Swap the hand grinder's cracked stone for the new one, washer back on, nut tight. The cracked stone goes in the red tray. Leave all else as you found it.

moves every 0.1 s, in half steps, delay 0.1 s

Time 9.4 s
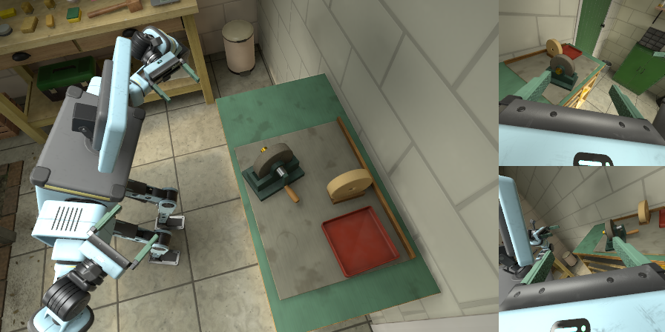C561 R418683312555507583578532446110e351740238 L436686423568529433430498428110e406724514

hold
R500496500 L500496500
R498484499e506490500 L498484499e498486499
R498470499e508480501 L498470499e496472501
R498460499e506468502 L498460499e494462500
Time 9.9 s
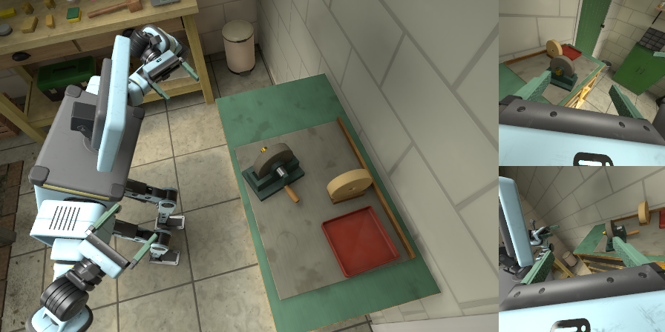C561 R418681312555507583578532446110e351739238 L435683423568529433430498428110e406722514

R498452499500500500500e506458500 L498452499501500498500e497454497
R498442499e507448498 L497442501e502448494
R500444500e504448499 L499444502e499450496
R500452500501500498500e500454500 L500450500e494454498
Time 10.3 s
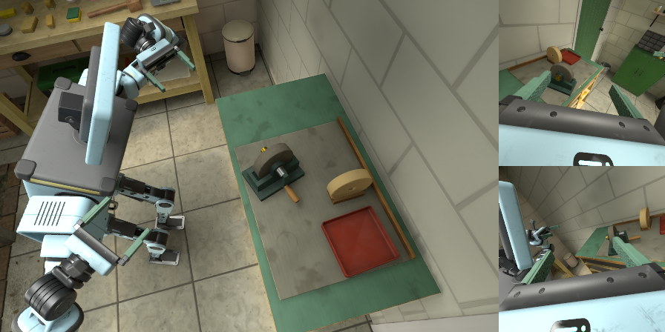C561 R418671312555507583578532446110e353729238 L435673423568529433430499429110e406712513

R498456499e497458501 L500456500e491456501
R498458499e500460500 L498458499e491460501
R498460499e502460501 L498460499e492462499
R500462500e499462502 L500462500e489464501
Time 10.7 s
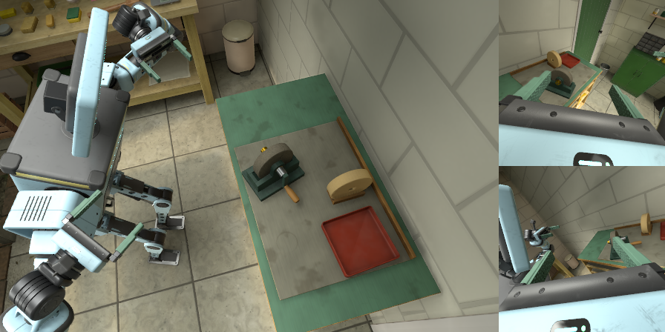C561 R417659312555506583578531446110e353720238 L435661423568529433430499429110e404702513

R500458500e497458501 L500458500e487460500
R500456500e497456501 L502456501e485458501
R503462499e497460503 L502462501e480460504
R504478499499502502500e498474506 L504478499e474470509
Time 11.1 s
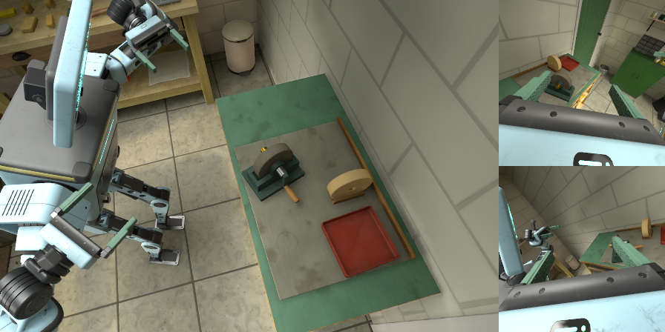C561 R417650312555506583578531446110e353710238 L435652423568528433430499429110e402693513

R506494500e501488504 L504494499499500502500e482488505
R504502499499500502500e501498503 L504502499
R503502499e503500499
hold
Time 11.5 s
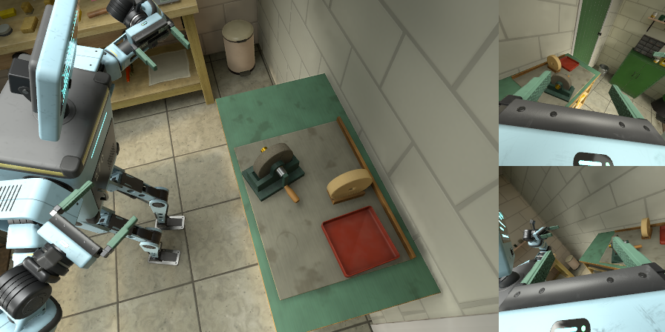C561 R418649312555507583578532446110e352707239 L436651423568529433430498429110e398690514

hold
L497496501
B501499501
B502497502
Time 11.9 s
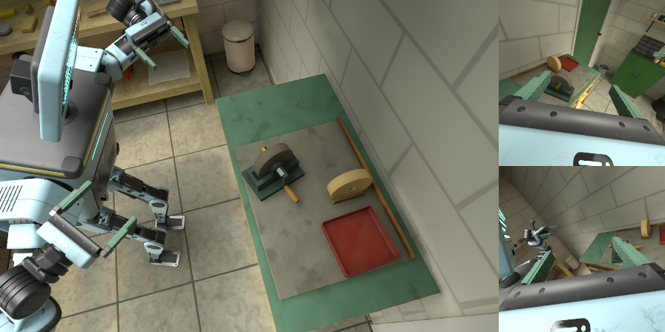C561 R418649312555507583578532446110e353707239 L436651423568529433430498429110e399690514

B504493504
B506490505
B508486507
B509483509
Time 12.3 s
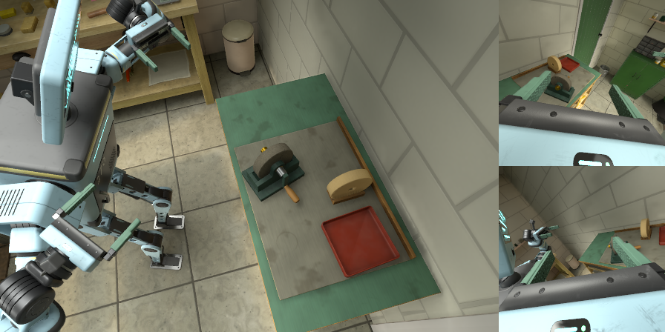C561 R421648310554507584578532446110e356707236 L437651421569529433431498428110e399690512

B511480512
B513478513
B515475514
B516473515
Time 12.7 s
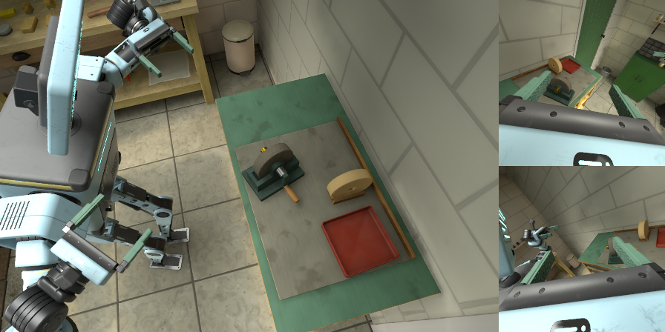C561 R428648303551507586580532449110e365707228 L440651415571529436434498425110e399690506

B518470517
B519468518
B520467519
B521465520
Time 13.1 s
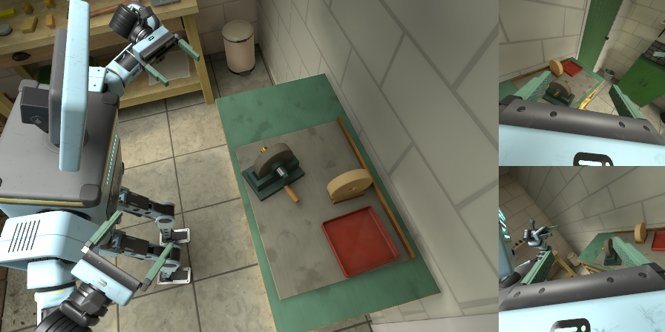C561 R440648295547507588583532454110e380707217 L446651407574529440438498422110e400690495

B522464521
B522463522
B522462522
B523462521
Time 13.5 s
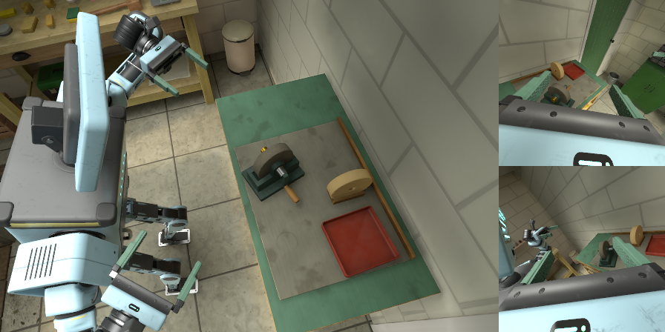C561 R453648286542507591585532458110e400707204 L453651399578529444442498418110e402690483

B523462521
B523462522
B522463522
B522463521
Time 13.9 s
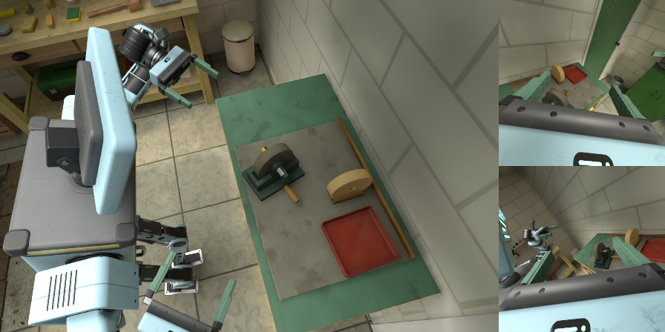C561 R471648276535507594588532465110e421707191 L462651388582529450449498414110e405690470

B521464520
B520466519
B519468518
B518469518
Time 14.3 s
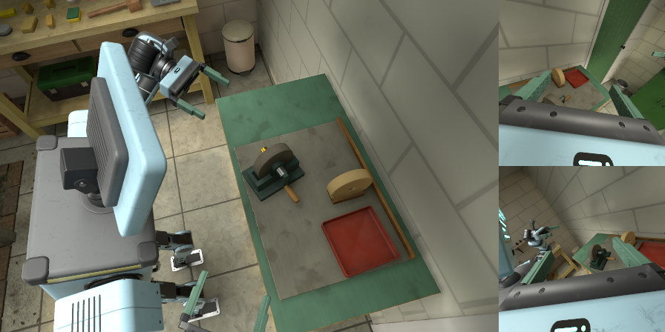C561 R486649269529507595590532470110e442707181 L471651380585529455454498411110e408690458

B517472516
B516474515
B514477513
B512479512
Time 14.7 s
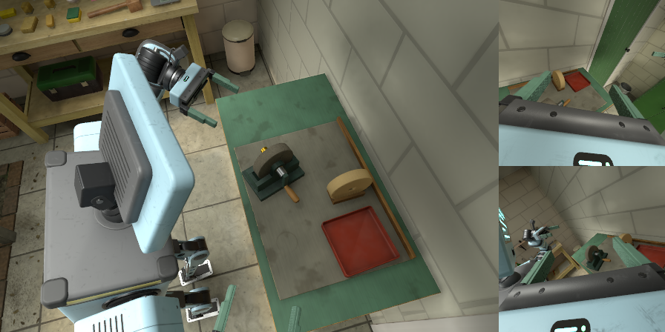C561 R499648264524507597591532475110e460707174 L477651374587529459458498409110e412690449

B510482510
B509485509
B507488507
B505492505
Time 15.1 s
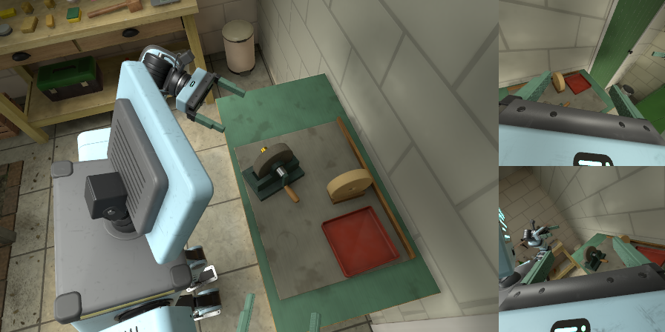C561 R506648261521507597592532478110e471707169 L482651371588529462461498408110e414690443

B503495502
hold
hold
hold
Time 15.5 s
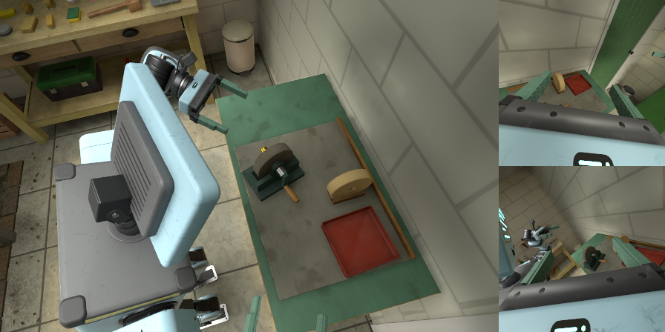C561 R508648260521507598592532478110e474707168 L483651370588529463462498408110e415690441

hold
hold
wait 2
Re515512511
Re524518518
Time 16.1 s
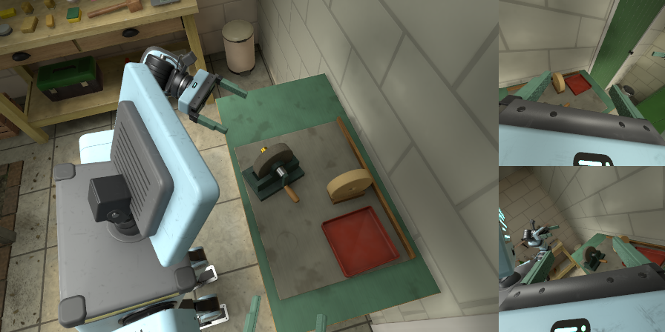C561 R508648260521507598592532478110e474707168 L483651370588529463462498408110e415690441

R501500498e524518518
Re522518517
R500500500500500500460e525518521 L500500500500500500460
R502504507498498499460e519510514 L508502502501500498460
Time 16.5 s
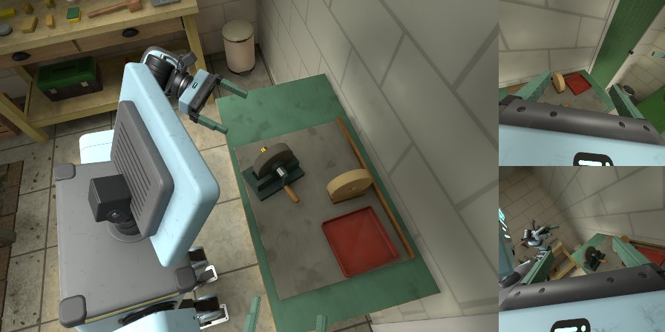C561 R508649260520507598592532478110e479711172 L483651370588529463462498408110e415690441

R503514516496496499460e508502507 L518510508502500494460
R506526533493492496460e506496502 L535516515502500488460
R510536549490488493464 L550524520504500482471
R514548563486486491500 L565532527505500478500
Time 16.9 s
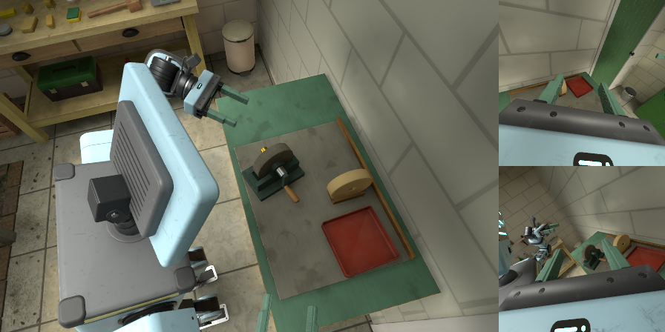C561 R509651264517509598594530481065e482712174 L487652372589525463462501408058e414693441

R516554570486482491500 L574534532506500475500
R517558573484480491500e539488523 L576540532507500473500
R518560577482480490500e562504549 L577546535508500469500
R516556574484482491500 L569548534507502471500e480552490
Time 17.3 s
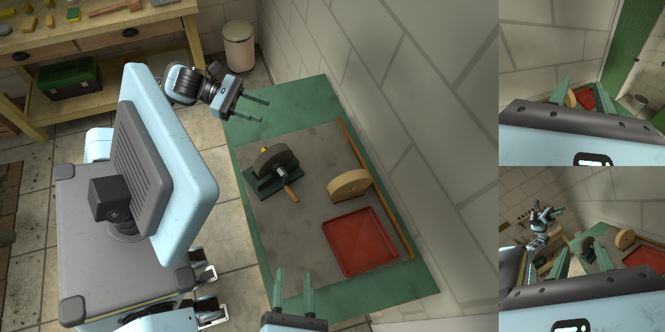C561 R511663279505520598597521491044e487707176 L502660378593510464463512408043e412706440

R514548563486484491500 L551546531508504475500e466520500
R511542552487486494500 L536540526509506478500e459486510
R509536545489488494500 L525538521509508480500e457454518
R507530538491490495500 L514536517507508485500e459434518
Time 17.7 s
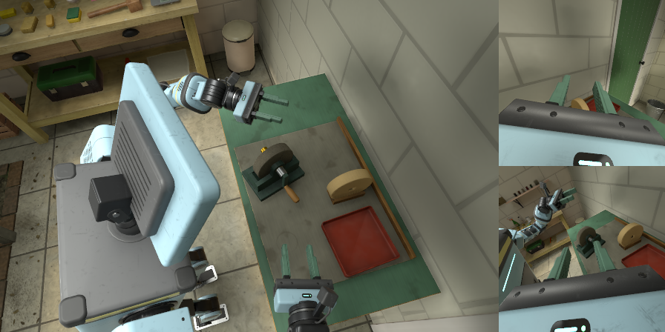C561 R514674294494530595599514502044e499710188 L515671385592495461464525410043e405711439

R506526533491492495500 L503532516508508488500e464432516
R507524530493492496500 L498528514507508490500e472440510
R507524530493492496500 L498532514507508492500e479454506
R507524532493492496500 L497532516507508490500e486462504
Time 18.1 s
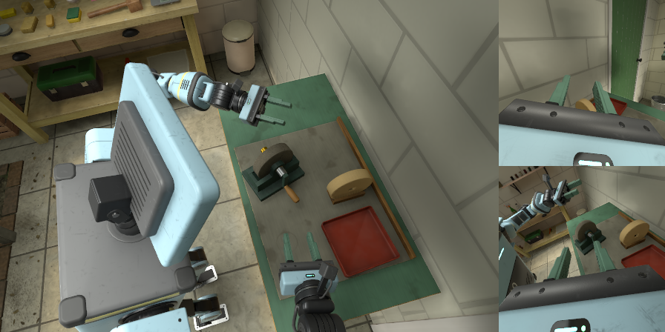C561 R516680302488537592599511508044e505712196 L517678389589488455462535414043e398697443

R509536545489488494500 L486550519512512489500
R512542556488486492500 L472560523517516486500
R514550567486484491500 L461570523521522486500
R516558574482480490500 L454578525523524488500
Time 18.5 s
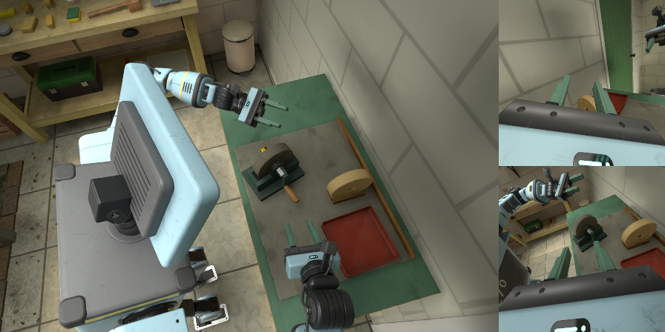C561 R517687311482544588598507517044e510713206 L513687393583484447459546422043e393691443

R517560579480478490500 L450584530523526488500
R516562583480478490500 L451586535523526488500
R516562583483480488500 L455586536522524490500
R516562581483480488500 L457584535521524492500
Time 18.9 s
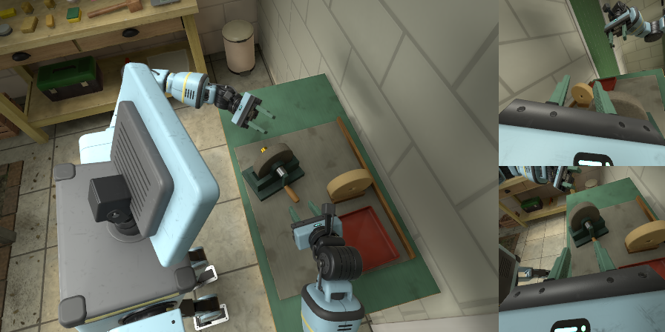C561 R521700329472558577595503532044e516713225 L503705400570488430451563440043e390692443

R515562578482482490500 L464582528521522492500
R511562577484482491500 L472578523519518493500e521508500
R507558569488484492500 L482574511514516494500
R501556561490490493500 L494566498510512495500
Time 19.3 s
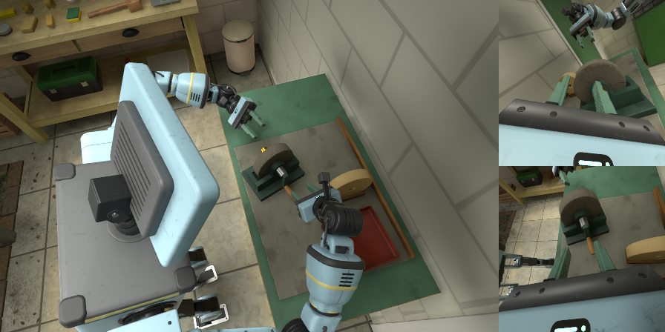C561 R523714346466569564589501546044e519711245 L495724407558496419446574459043e392695443

R495554555493494496500 L502558486507506498500
R489550547497496497500 L509544480
R485546539499498497500 L510532480e516524497
R484538531 L509522486e508524496
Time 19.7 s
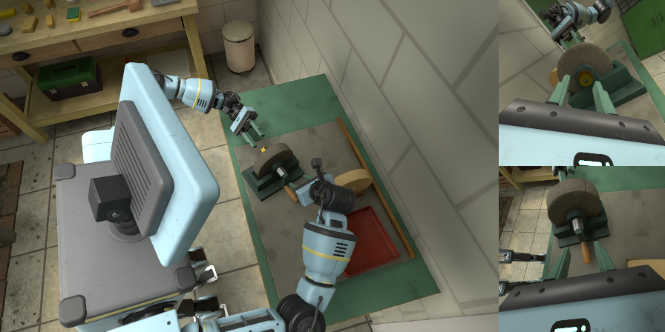C561 R523724358465574558586501552044e517711258 L494735405553500415446577466043e398699442

R486530525500500500500 L505514491e505516497
R491520516 L503504497
R493512508
hold
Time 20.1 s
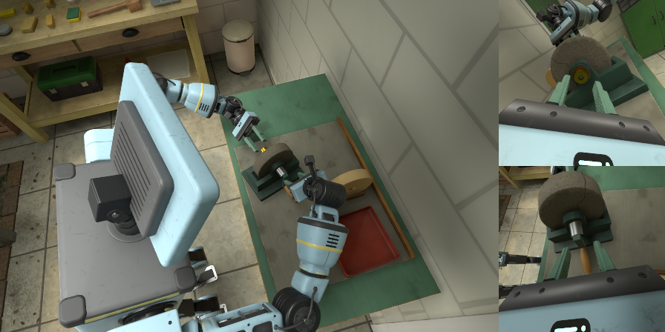C561 R519733364465574557585500552044e515714262 L496740402553500415446577466043e400703442

hold
R499502504 L501500498
R496506507 L504500495
R489510513498498499500 L507498490
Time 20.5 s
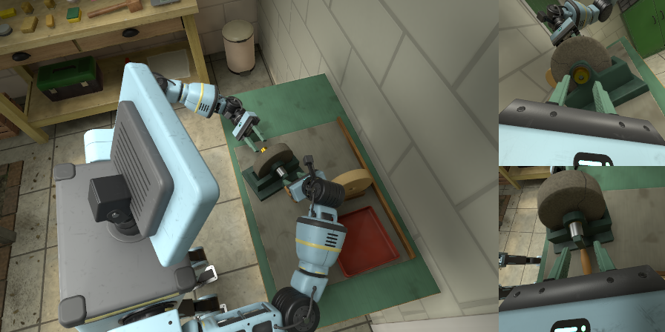C561 R519733365465574557585500552044e515714262 L496739402553500415446577466043e400702442

R484514518 L509498486
R480516523500498500500 L512498483501498498500
R478520524500496500500 L512498483
R480520523 L509498484
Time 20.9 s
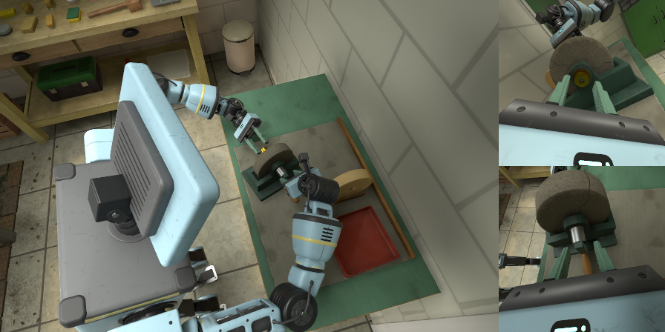C561 R516736369464575556585500553044e513715266 L498739399554500416447577466043e401703442

R483520522 L508500488
R488518517 L505502491
R490516512 L504500495e499512497
R494512506
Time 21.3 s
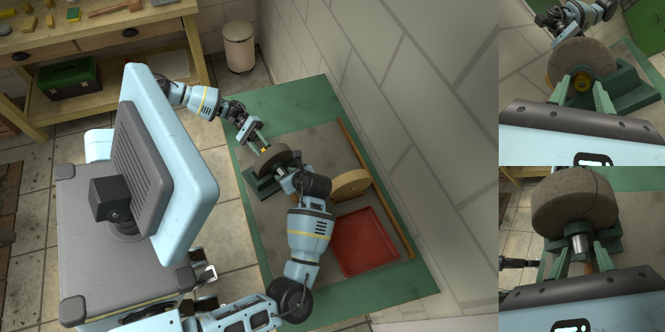C561 R512740373463575556584500555044e511717270 L500739396554500416447578466043e402704442

R496508505
L500500500
hold
hold
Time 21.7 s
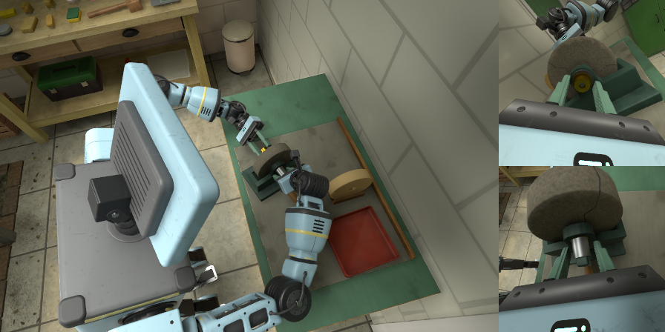C561 R511742375463575556584500555044e511717270 L500739396554500416447578466043e401705441

R500498500500500500460 L500500500500500500460
R500498500500500500460 L500500500500500500460
R500500500500500500465 L500500500500500500461
hold
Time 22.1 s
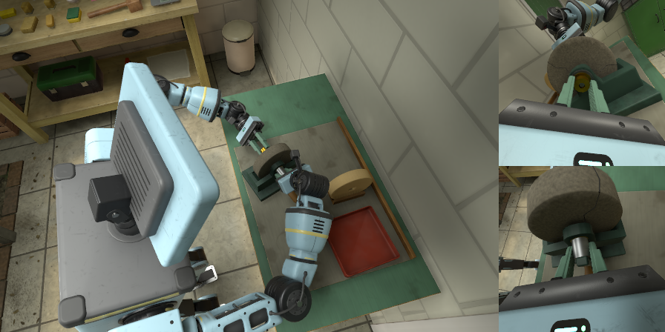C561 R511742375464575556584500555027e511717270 L500739396554500416447577466026e401705441

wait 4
L500500500496500507500
L500500500488500519500
L500500500477500539500
L500500500466500554500
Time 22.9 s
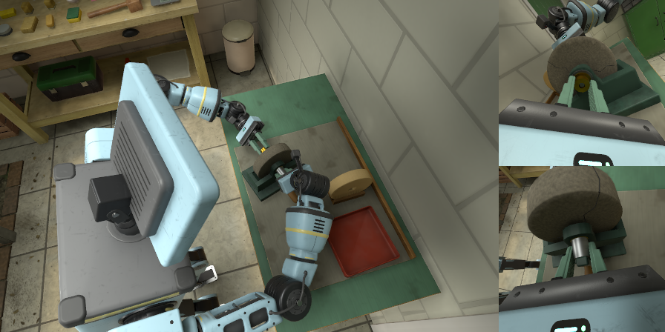C561 R511742375463575555584502554027e511717271 L500739396554500416445575465026e401705441

L500500500457500570500
L500500500448500584500e508484502
L500500500443500593500
L500500500443500595500
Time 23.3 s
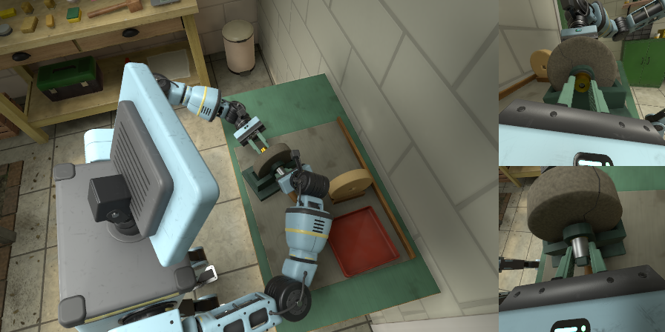C561 R511742375463575555584501554027e511717270 L500739396554500416421533449026e402703442

L500500500441500594500
L500500500441500594500e508484502
L500500500443502595500
L502500501441502594500
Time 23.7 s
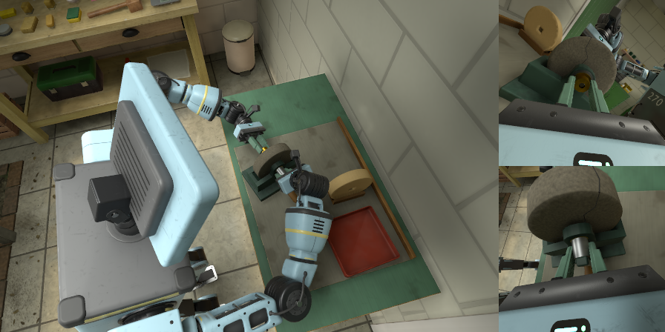C561 R511742375464575556584500554027e511717270 L500739396554500416426452453026e404700442

L500500500441502594500
L500500500441502594500e515484500
L500500500441502594500
L502500501441502594500
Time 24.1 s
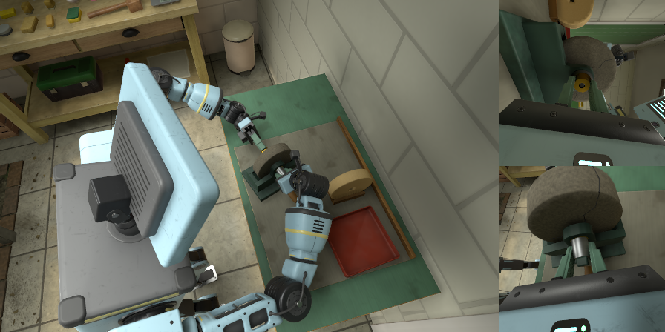C561 R511742375464575556584500554027e511717270 L500739396554500416489401493026e405697442

L502502501441502593500e513486500
L502502501441500593500
L502502501441500593500
L502502501441500594500e515484499
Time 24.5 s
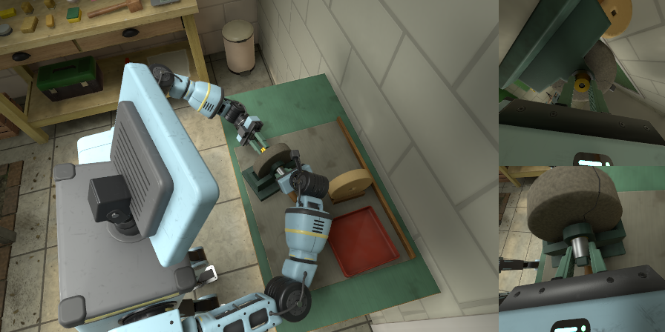C561 R511742375464575556584500554027e511718270 L500739396554500416555424535026e407694442

L502502501441500594500
L502502501441500594500
L500502500441500593500e520486498
L500502500441500594500
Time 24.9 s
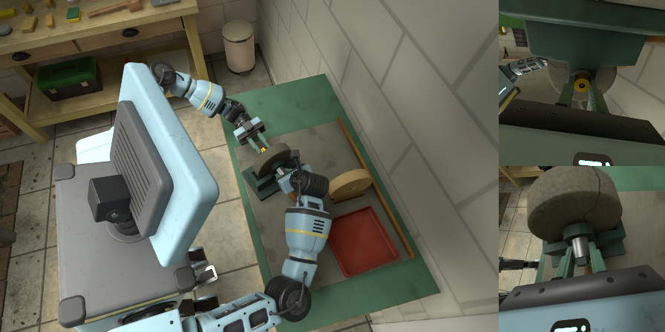C561 R511742375464575556584500554027e511717270 L500739396554500416584497554026e410691442

L500502500442500591500
L500502500445500587500
L500502500445500587500e504498499
L500502500446500586500
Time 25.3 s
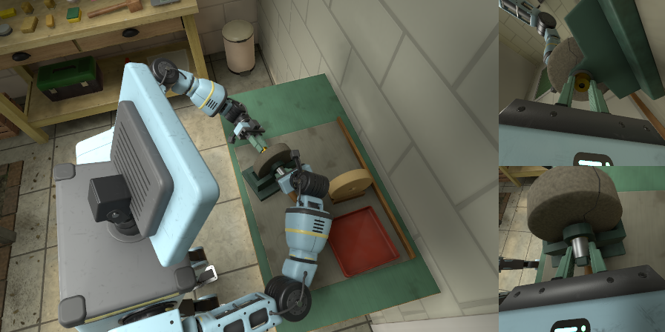C561 R511742375464575556584500555027e511717270 L500739396554500416560570538026e413687442

L500502500450500577500e500502500
L500502500471500545500
L500502500491500516500
hold
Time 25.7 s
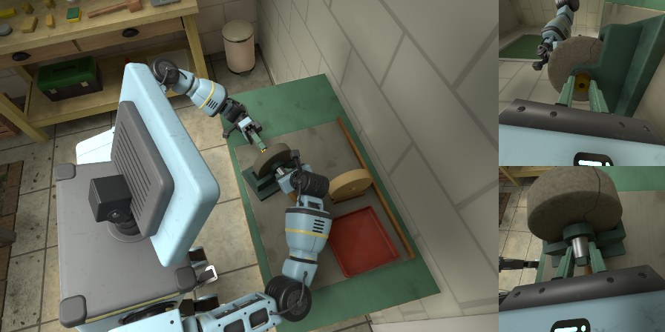C561 R511742375464575556584500555027e511718270 L500739396554500416515599509026e413687442

hold
L500502500523500459513e478530503
L500502500549500419500e461552504
L499502502559498407500
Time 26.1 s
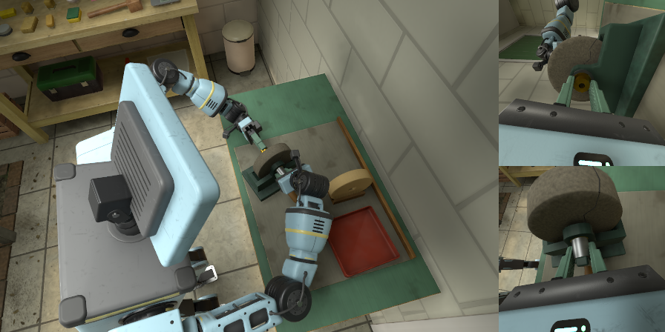C561 R511742375464575556584500555027e511718270 L500739396554500416517598511029e411690442

L501498503559498406500
L500498500559500406500
L500500500559500407500
L500500500557500407500
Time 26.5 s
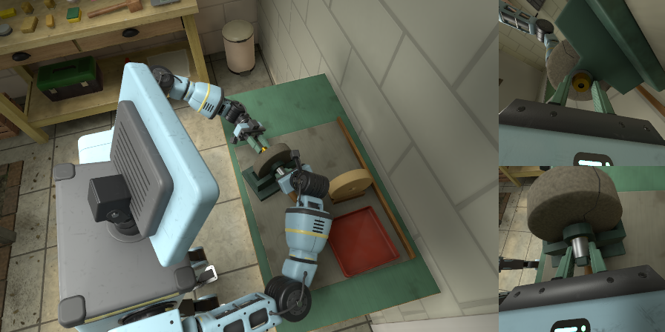C561 R511742375464575556584500555027e511717270 L500739396554500416576543549039e406696442

L500500500557500407500
L500500500559500407500e494508500
L500500500559498406500
L500500500557500405500
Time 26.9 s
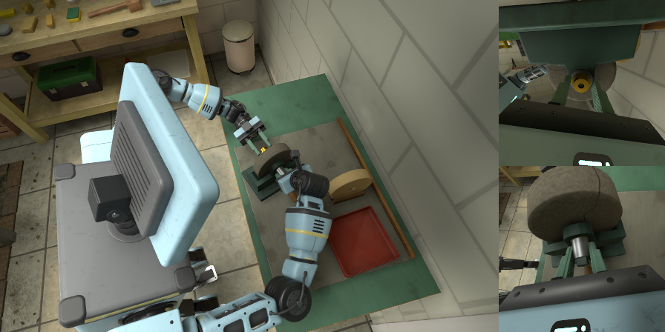C561 R511742375464575556584500555027e511717270 L500739397554500416578462549039e404699442

L498500499557500405500
L500500500557500407500e496508499
L500500500559500406500
L500500500559500407500
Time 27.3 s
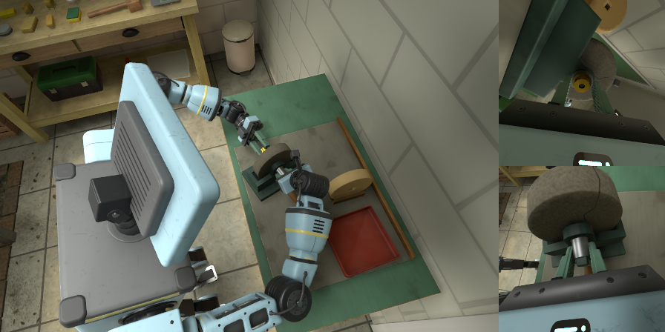C561 R511742375464575556584500555027e511717270 L500739397554500416528406518039e403702442

L500502500557498407500
L500500500557500407500
L500500500557500405500e496508499
L500500500557500405500
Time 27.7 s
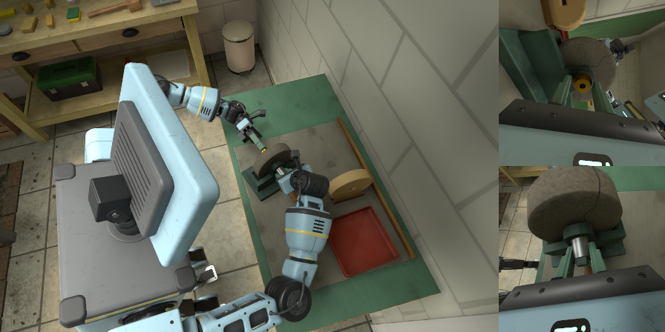C561 R511742375464575556584500555027e511717270 L500739397554500416460412474039e401705441

L500500500557500407500
L500500500559500406500
L500500500559498406500
L500500500557498407500e495510496
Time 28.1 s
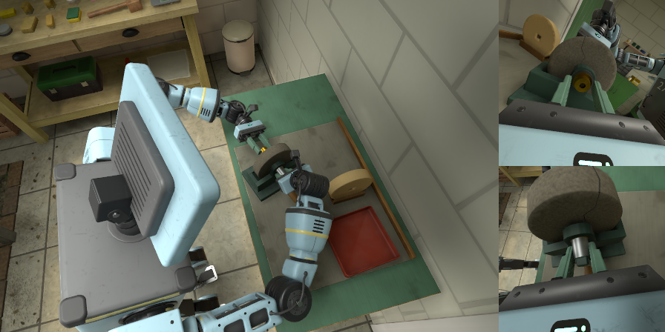C561 R511742375464575556584500555027e511718270 L500739397554500416420467450039e400708441

L500500500557500407500
L500500500559500406500
L500502500556500411500
L500500500540500433500
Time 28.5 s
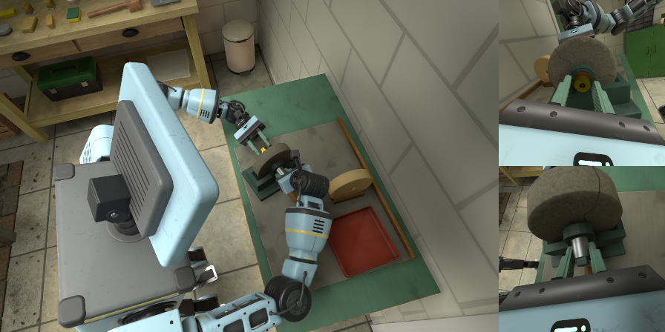C561 R511742375464575556584500555027e511717270 L500739397554500416431557455039e398711440

L500500500526500458500
L500500500520500469500e494518494
L501498498517500472500e488540486
L501500498517500472500e486560477
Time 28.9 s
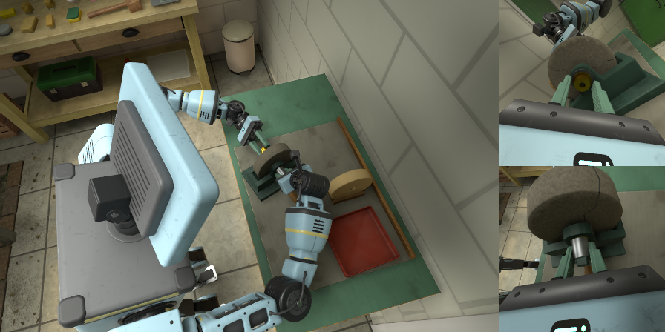C561 R511742375464575556584500555027e511717270 L500739397554500416459588474039e397714439

L500500500517500472500e486566470
L499500502513500479500e491550476
hold
hold
